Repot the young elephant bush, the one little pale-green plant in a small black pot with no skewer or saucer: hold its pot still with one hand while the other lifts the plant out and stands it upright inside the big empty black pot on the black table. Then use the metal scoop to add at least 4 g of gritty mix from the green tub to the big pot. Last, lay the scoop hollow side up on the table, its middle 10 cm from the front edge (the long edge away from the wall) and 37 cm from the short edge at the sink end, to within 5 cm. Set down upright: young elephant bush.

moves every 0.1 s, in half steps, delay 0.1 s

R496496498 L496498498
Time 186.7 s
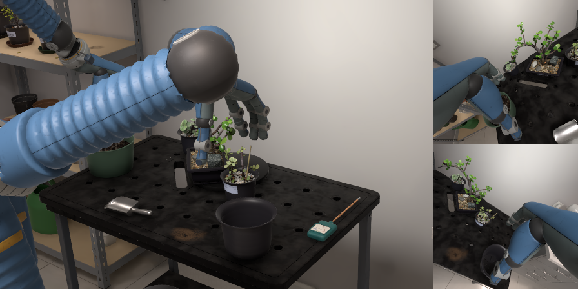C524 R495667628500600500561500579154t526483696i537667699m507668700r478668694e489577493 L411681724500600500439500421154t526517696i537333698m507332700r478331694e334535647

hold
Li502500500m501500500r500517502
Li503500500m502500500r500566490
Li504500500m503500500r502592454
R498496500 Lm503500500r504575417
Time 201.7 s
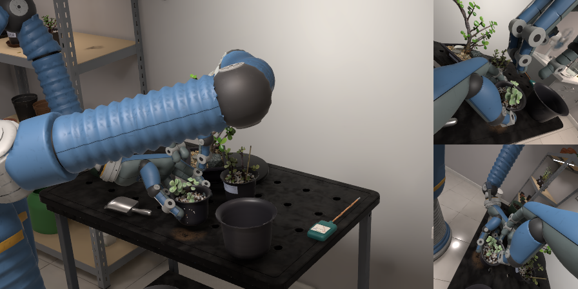C524 R472685648495600505429493570054t527535698i542615699m511615699r482564607e502599521 L469720651565557450439500421081t526481698i542374700m511374699r481432590e361589681

L519534484
L511526489502500500500
hold
hold
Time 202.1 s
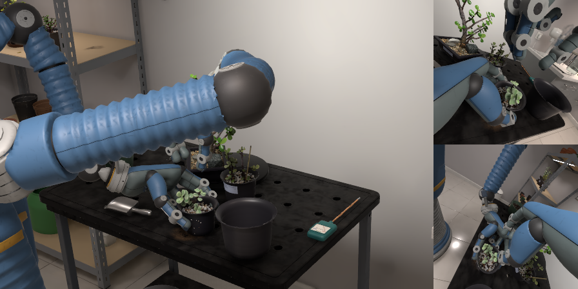C524 R472685648495600505429493570054t527535698i542615699m511615699r482564607e502598521 L473726648565557450438500421081t526481698i542374700m511374699r481432590e364598682

hold
hold
hold
L498496502
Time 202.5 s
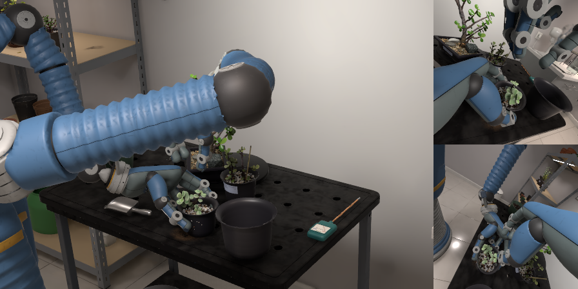C524 R471685648495600505429493570054t527535698i542615699m511615699r482564607e502598521 L473727648565557450439500421081t526481698i542374700m511374699r481432590e364598681

hold
L496496504
L496496502
hold
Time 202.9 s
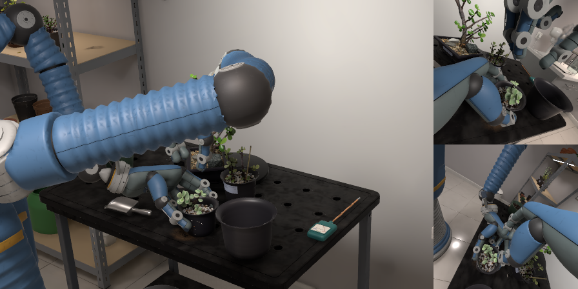C524 R472685648495600505429493570054t527535698i542615699m511615699r482564607e502599521 L473727648565557450439500421081t526481698i542374700m511374699r481432590e364598681

hold
hold
hold
hold
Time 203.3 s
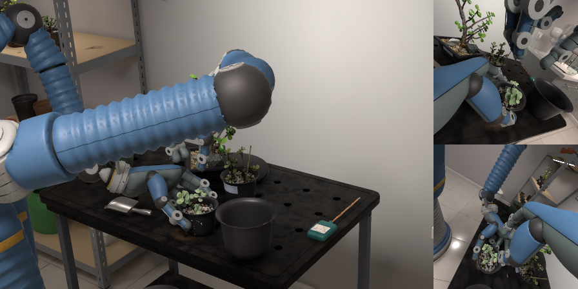C524 R471685648495600505429493570054t527535698i542615699m511615699r482564607e502599521 L473727649565557450439500421081t526481698i542374700m511374699r481432590e364598681

hold
hold
hold
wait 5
R496514498
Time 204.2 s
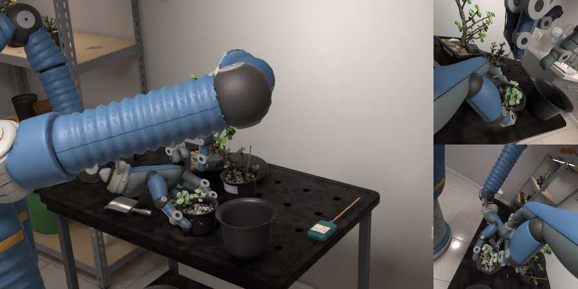C524 R471685648495600505429493570054t527535698i542615699m511615699r482564607e502599521 L473727649565557450439500421081t526481698i542374700m511374699r481432590e364598681

R496532498
R494562499498502500500e508530519
R492582499500504500500e510540519
R492588499500504500500e510542519
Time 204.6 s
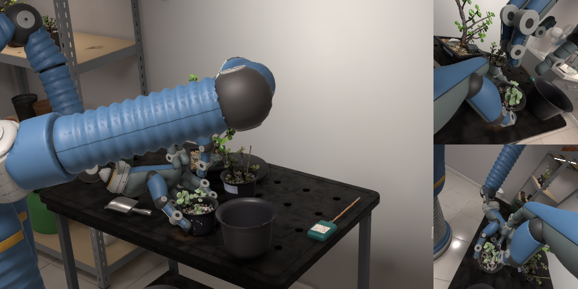C524 R471691648495600504430493571054t527535698i542615699m511615699r482564607e503600522 L473727649565557450439500421081t526481698i542374700m511374699r481432590e364598681

R494582499e508538521
R494570499e507538515
R496562498e506532520
R496550498e505530516
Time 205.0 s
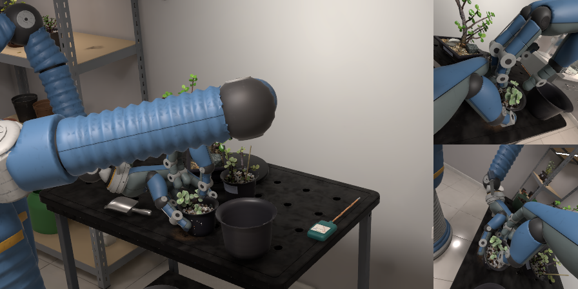C524 R471706648495600504430493572054t527535698i542615699m511615699r482564607e504606524 L473727649565557450439500421081t526481698i542374700m511374699r481432590e364598681

R496540500
R496524498
hold
R496504498
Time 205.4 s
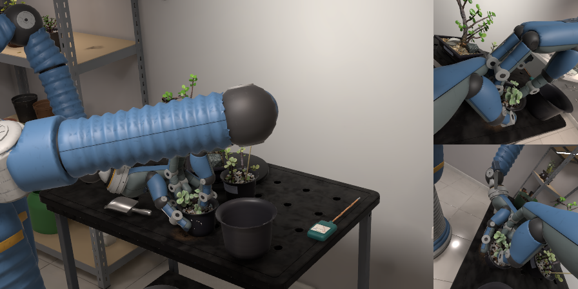C524 R471712648495600505430492571053t527535698i542615699m511614699r482564607e504609525 L473727649565557449439500421081t526481698i542374700m511374699r481432590e364599682

Rt500503500i500497500m500497500
Rt500504500i500496500m500496500
Ri500496500m500496500
Rt500503500i500496500m500496500
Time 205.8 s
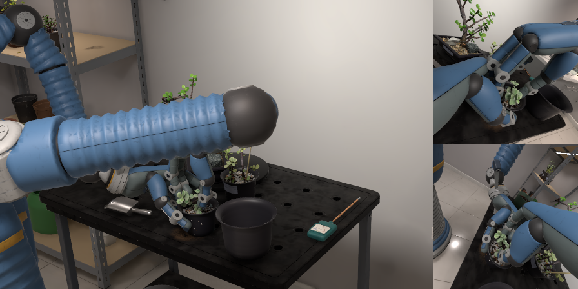C524 R471713648495600506431492572047t527538698i542612699m511611699r482564607e505610525 L473727649565556449439500421081t526481698i542374700m511374699r481432590e363599682

Rt500503500i500496500m500496500
Ri500496500m500496500
Rt499503500i500496500m500496500
Rt499503500i500496500m500496500
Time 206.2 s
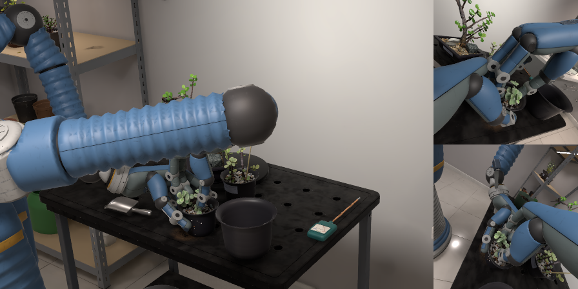C524 R471713648495600505431493572039t527541698i542607699m511606699r482564607e504609525 L473727648565557450439500421081t526481698i542374700m511374699r481432590e364599682

Rt500503500i500496500m500496500
Rt500503500i500496500m500496500
Rt500504500i500496500m500496500
Rt500498500i500496500m500496500
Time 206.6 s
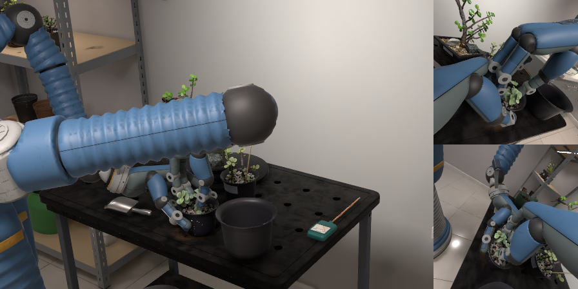C524 R471713648495600505431493572031t527544698i542602700m511601699r482564607e504609525 L473727648565557450439500421081t526481698i542374700m511374699r481432590e364598681

Ri500495500m500496500
Ri500495500m500496500
Ri500495500m500496500
Ri500495500m500496500
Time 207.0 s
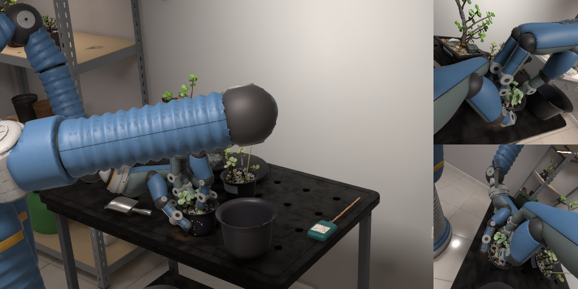C524 R471713648495600505431493572027t526542698i542596700m511595699r482564607e504609525 L473727648565557450439500421081t526481698i542374700m511374699r481432590e364598681

Ri500495500m500496500
Ri500494500m500496501
Ri500500499m500496500
Rm500495500
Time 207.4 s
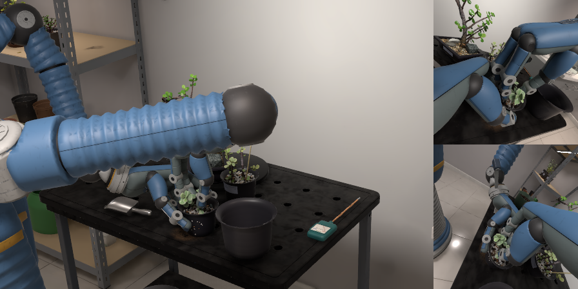C524 R471713648495600505431493572022t526542698i542590700m511590700r482564607e504609525 L473727649565557450439500421081t526481698i542374700m511374699r481432590e364598681

Ri500503500m500495500
Rt500503500i500499500m500501500
Rt500507499i499497500m500500499r500501497
Rt500508499i499496499m500499499r500500495
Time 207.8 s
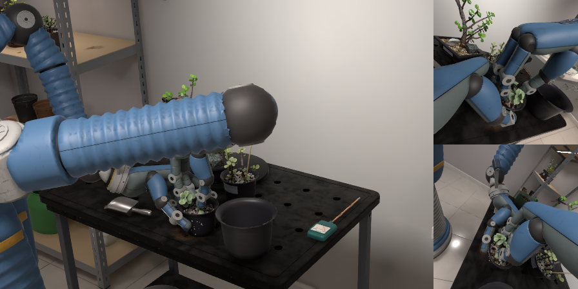C524 R471713648495600505431493572020t527543698i542592699m511587699r482564607e504609525 L473727649565557450439500421081t526481698i542374700m511374699r481432590e364598681

Rt500505499m500499499r500500495
Rm500499500r500500495
R496496500i500498500r500500495
Rr500501496
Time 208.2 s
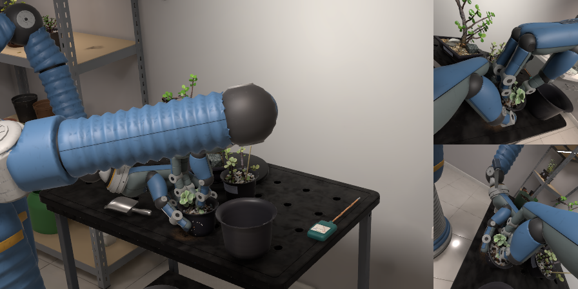C524 R471713648495600505431493572016t526546697i541590699m511586699r482565600e504609525 L473727649565557450439500421081t526481698i542374700m511374699r481432590e364598681

Rr500501497
Rr500502498
Rt501504500i500497499m500499500
Rt501505500r500501499
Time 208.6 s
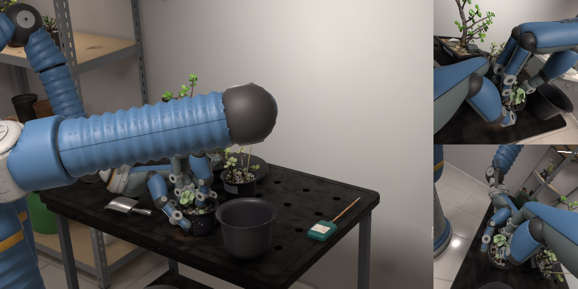C524 R471713648495600505431493572015t526547697i542590700m511585699r482567596e504609525 L473727649565557450439500421081t526481698i542374700m511374699r481432590e364598681

Rt501506499i499496499m500498499r500501497
Rt501506499r500501496
Rt501507499i499496499m500498499
Rt501507498m500498499r500501498
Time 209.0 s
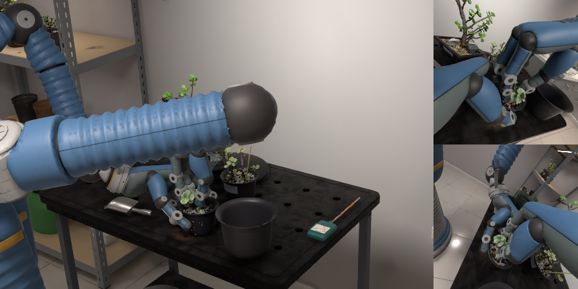C524 R471712648496600505431494572012t526549697i541589700m511584698r482568592e504609525 L473727649565557450439500421081t526481698i542374700m511374699r481432590e364598681

Rt501504499
hold
Rt500504499
Rt500506499i499495499m500497500r499500499
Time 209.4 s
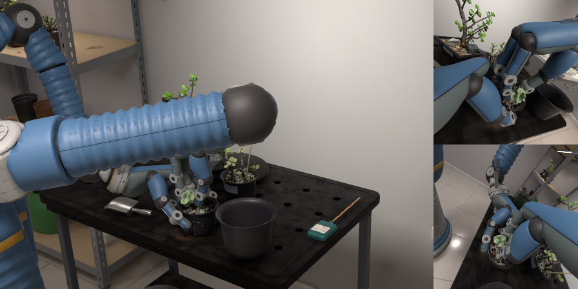C524 R471713648495600505431493572009t527551697i541588699m511583698r482569591e504609525 L473727649565557450439500421081t526481698i542374700m511374699r481432590e364598681

hold
Rt501507499i499494499
Rt501509498m500497499
hold
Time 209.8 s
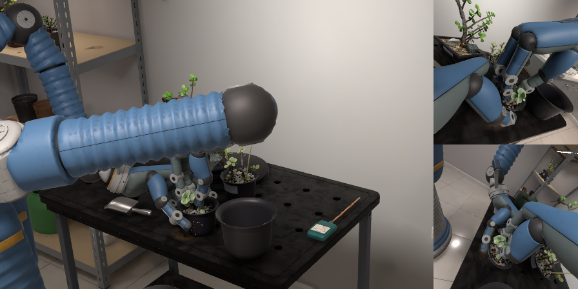C524 R471713648495600505431493572008t526551697i541587700m511582698r481569590e504609525 L473727649565557450439500421081t526481698i542374700m511374699r481432590e364598681

hold
R496492500498500498500
R496484500496502496500
R494476502494502495500
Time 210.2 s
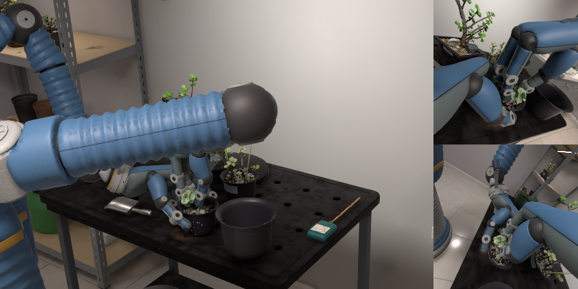C524 R471712648496600504431494572007t526551697i541587700m511581698r481569590e504609525 L473727649565557450439500421081t526481698i542374700m511374699r481432590e364598681

R492468503494502495500
R492464503494500495500
R492462503496500494500
R494462502
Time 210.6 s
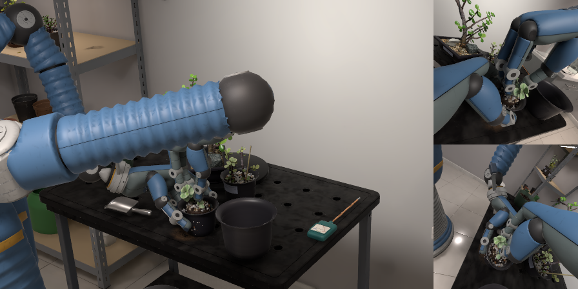C524 R470708648499600501431498572007t526551697i541587700m511581698r481569590e504604527 L473727649565557450439500421081t526481698i542374700m511374699r481432590e364598681

R496460500
R498458498
R498456498
R498456500
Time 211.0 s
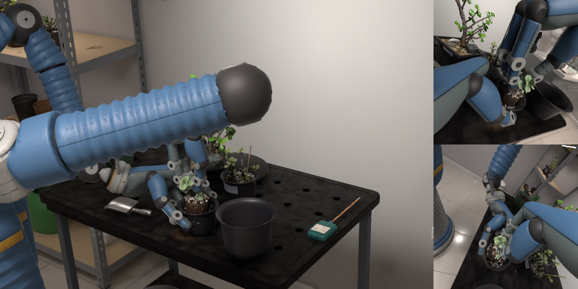C524 R470702648500600500431500572007t526551697i541586700m511581698r481569590e503600527 L473727649565557450439500421081t526481698i542374700m511374699r481432590e364598681

R496458500
R496458500
R496458500e499496506
R496454500e498496504
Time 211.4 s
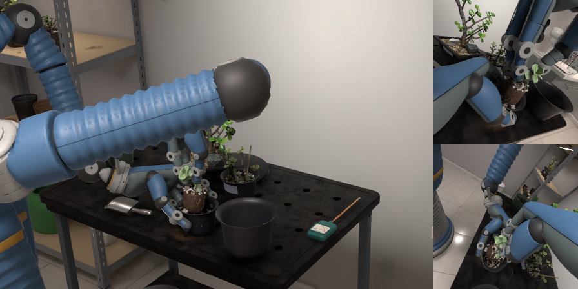C524 R470695648500600500431500572006t526552697i541586700m511581698r481569590e502597526 L473727649565557450439500421081t526481698i542374700m511374699r481432590e364598681

R498450500e498494504
R496444500e497488506
R496444498e497488506
R496448498
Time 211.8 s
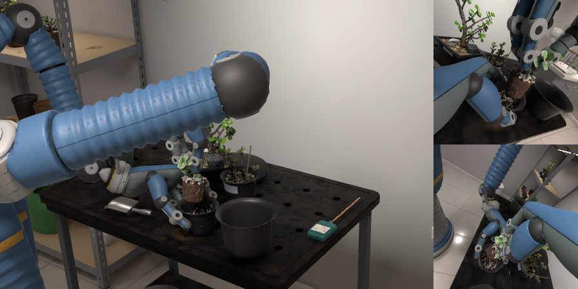C524 R470688649500600500431499573006t526552697i541586700m511581698r481569590e501595525 L473727649565557450439500421081t526481698i542374700m511374699r481432590e364598681

R498454500
R498466500
hold
hold
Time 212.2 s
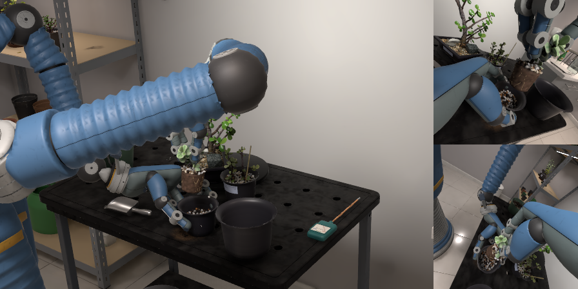C524 R470681649500600500431500572006t526552697i541586700m511581698r481569590e501593524 L473727649565557450439500421081t526481698i542374700m511374699r481432590e364598681

hold
R496496498
hold
hold
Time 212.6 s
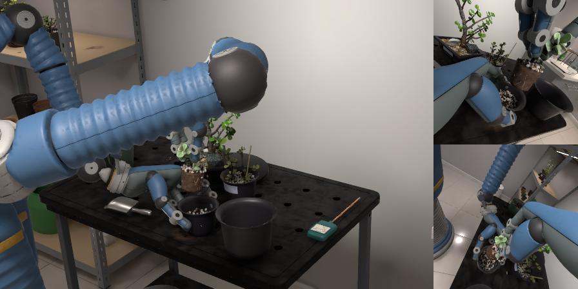C524 R470681649500600500431500572006t526552697i541586700m511581698r481569590e501593524 L473727649565557450439500421081t526481698i542374700m511374699r481432590e364598681

hold
hold
hold
hold
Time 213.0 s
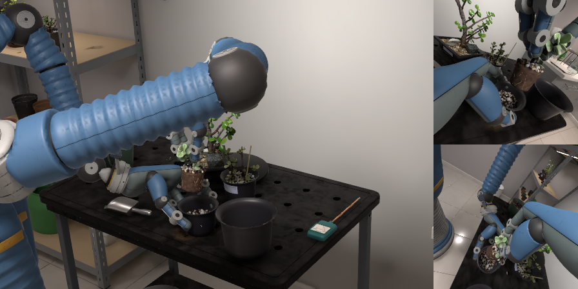C524 R470681648500600500431500572006t526552697i541586700m511581698r481569590e501593524 L473727649565557450439500421081t526481698i542374700m511374699r481432590e364598681

hold
hold
R505496494
R515496485
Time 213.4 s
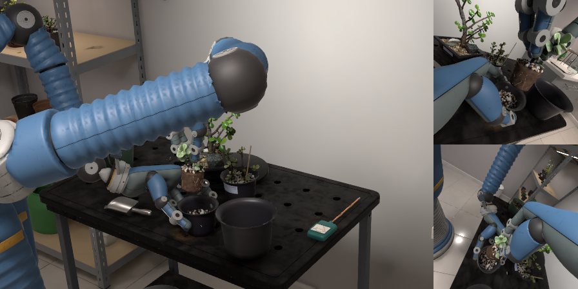C524 R470681648500600500431500572006t526552697i541586700m511581698r481569590e501593524 L473727649565557450439500421081t526481698i542374700m511374699r481432590e364598681

R530496473
R539496465500498500500
R552496455
R562496449498498500500
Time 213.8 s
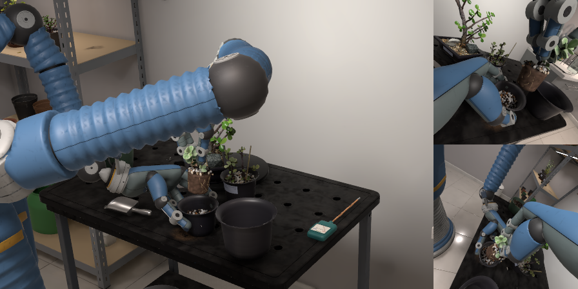C524 R476681644500600501431499572006t526552697i541586700m511581698r481569590e501594520 L473727649565557450439500421081t526481698i542374700m511374699r481432590e364598681

R569496442
R571496440498498498500e503526466
R573496440498498498500e503528468
R573496440
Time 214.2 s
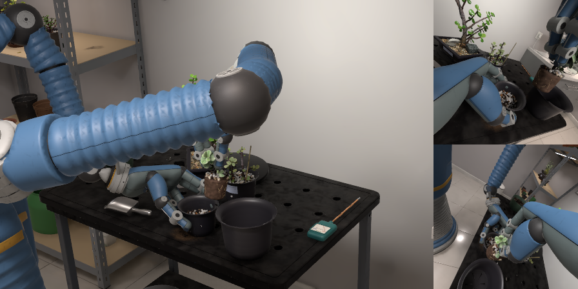C524 R487680635500600501430499571006t526552697i541586700m511581698r481569590e501598511 L473727649565557450439500421081t526481698i542374700m511374699r481432590e364598681

R573496440496498498500
R571498440
R564510446496498498500t502507499
R554524453
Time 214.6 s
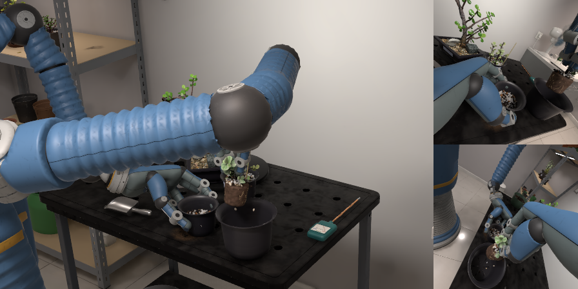C524 R500681625500600501429499571006t526552697i541586700m511581698r481569590e501602504 L473727648565557450439500421081t526481698i542374700m511374699r481432590e364598682

R536546469
R519562482
R503572494
R498576498e510528521
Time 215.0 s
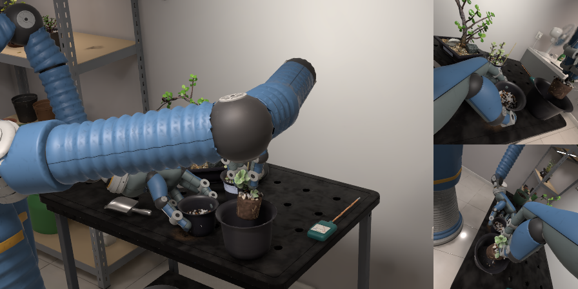C524 R506689620499600500429500570006t527552698i541586700m511581698r481569590e501605501 L473727648565557450439500421081t526481698i542374700m511374699r481432590e364598682

R496574500
R496574498
R498568498
R498560498
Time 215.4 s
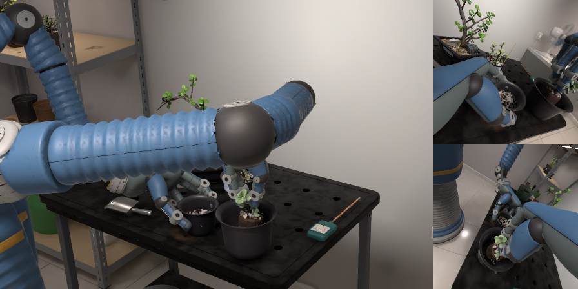C524 R506702620500600499429501570006t527552698i541586700m511581698r481569590e502609503 L473727649565558450439500421081t526481698i542374700m511374699r481432590e364598681

R498544498
R496530498
R496514498
R496504498
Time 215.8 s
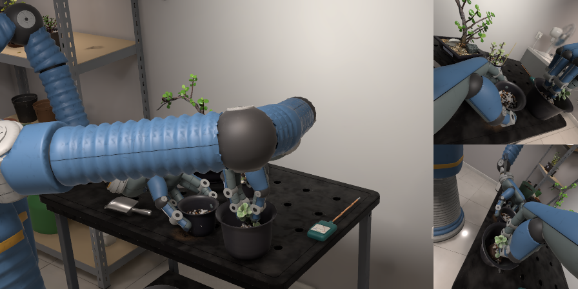C524 R507710620500600499429501570006t527552698i541586700m511581698r481569590e503611504 L473727649565558450439500421081t526481698i542374700m511374699r481432590e364598681

hold
hold
hold
hold
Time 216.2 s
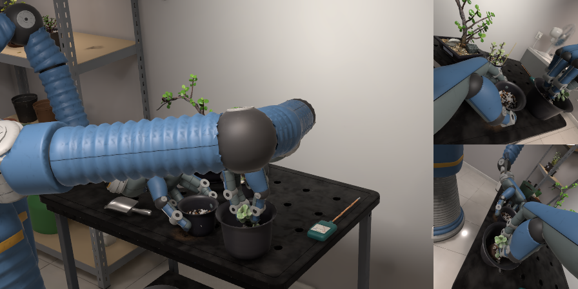C524 R506711620500600499429501570006t527552698i541586700m511581698r481569590e503612504 L473727649565557450439500421081t526481698i542374700m511374699r481432590e364598682

R496498500
R496502500
R498506500
R498510500
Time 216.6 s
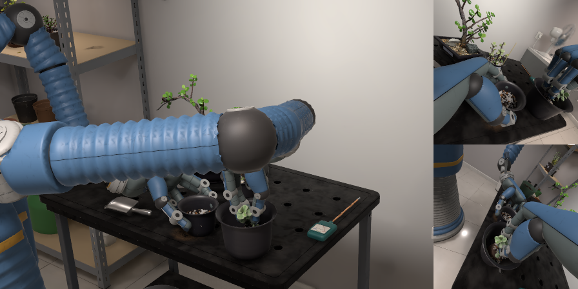C524 R506712620500600499429501570006t527552698i541586700m511581698r481569590e503612504 L473727649565557450439500421081t526481698i542374700m511374699r481432590e364598682

R496496498
R496494498
Rt500507498i500496498
hold
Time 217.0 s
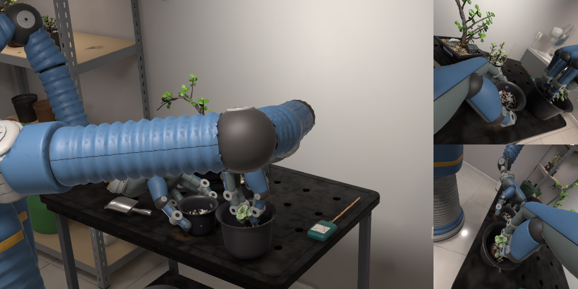C524 R506712620500600499429501570005t527552698i541585700m511581698r481569590e503612504 L473727649565557450439500421081t526481698i542374700m511374699r481432590e364598682

hold
hold
hold
hold
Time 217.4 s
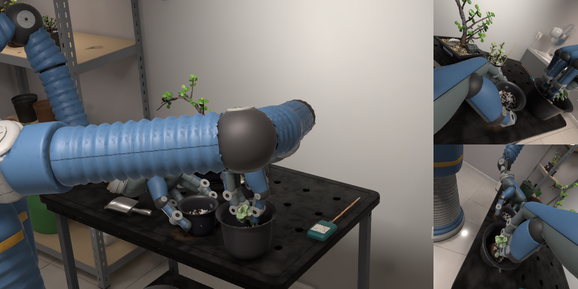C524 R506712620500600499429501570005t527552697i542585699m511581698r481569590e503612504 L473727649565557450439500421081t526481698i542374700m511374699r481432590e364598682

hold
hold
R498496498t500506499i500498500
Rt500502500i500499500m500499500
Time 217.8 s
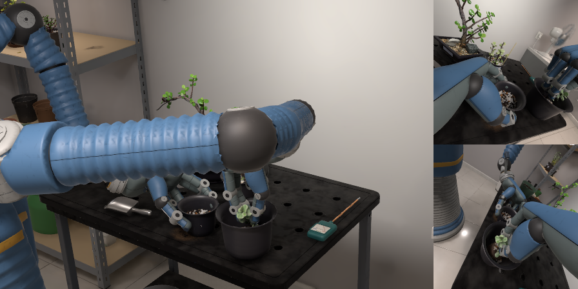C524 R506712620500600499429501570005t527552697i542585699m511581698r481569590e503612504 L473727649565557450439500421081t526481698i542374700m511374699r481432590e364598682

Rt500499500i500500499m500501500
Rt500498500i500501499m500502500
Rt500497500i500503500m500504500
Rt500496499i500505500m500505500
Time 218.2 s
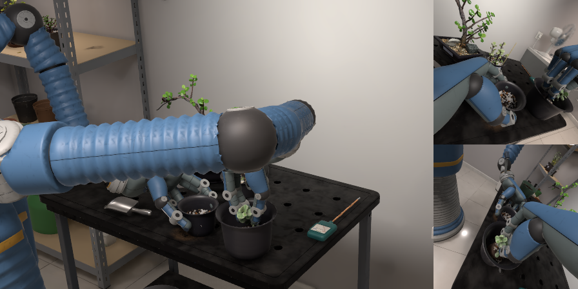C524 R507712620500600499429501570008t527550698i542586699m511582698r481569590e503612504 L473727649565557450439500421081t526481698i542374700m511374699r481432590e364598682

Rt500490500i500515501m500517501r501498507
Rt500486500i499515500m500522501r501496510
Ri500516501m500519501r501496511
Rt500497501r500499508
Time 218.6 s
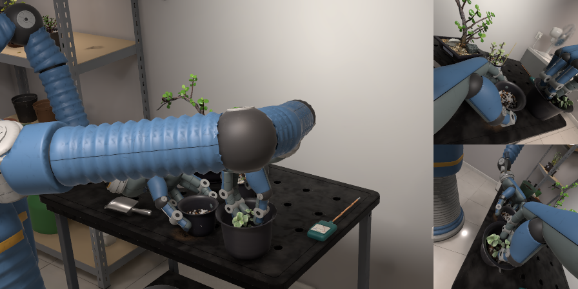C524 R507712620500600499429501570039t526538698i541602699m511603699r482565598e503612504 L473727649565557450439500421081t526481698i542374700m511374699r481432590e364598682

Rt500503500r500500506
Rt500505500
Rt500504500r500500502
hold
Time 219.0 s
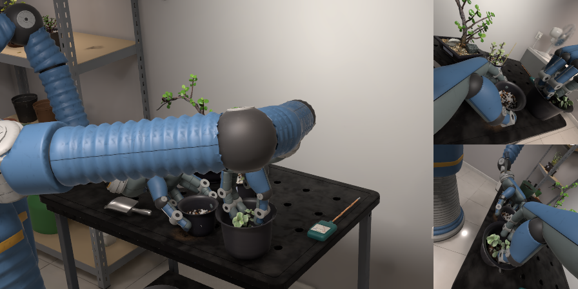C524 R507712620500600499429501570043t527539698i542608700m511609699r482564606e503612504 L473727649565557450439500421081t526481698i542374700m511374699r481432590e364598682

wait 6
R496486498t500495500i500505500m500505500
R496474498
R496462500
R496456500t500497500i500503500m500503500
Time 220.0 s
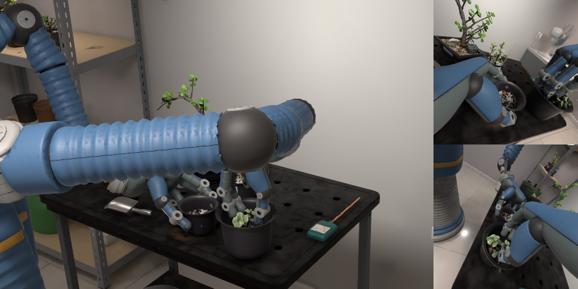C524 R506710620500600499429501570049t527537698i542612700m511612699r482565606e503611504 L473727649565557450439500421081t526481698i542374700m511374699r481432590e364598682

R496452500t500497500i500504500m500504500
R496444498 L496494500
R498424498 L490482505
R500404496t500499500 L483468511
